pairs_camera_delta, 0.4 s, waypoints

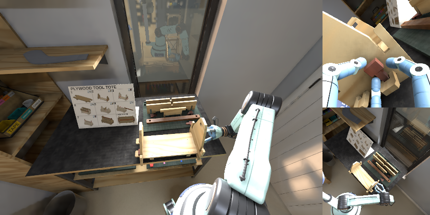R 234 165 717, -100 5 -9, -5 48 88, 40, tips 0 -29 147, 24 14 146, -24 13 146. Base. Camera 696, 0 -70 -72

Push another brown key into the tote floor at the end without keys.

position x=+11 y=-1 z=+0 grip=+1 thumb thumb_x=+0 thumb_y=+0 thumb_z=+0 index index_x=+1 index_y=+0 index_z=+0 middle middle_x=+0 middle_y=+0 middle_z=+0 | base forward=+0 left=+0 turn_left=+0.0
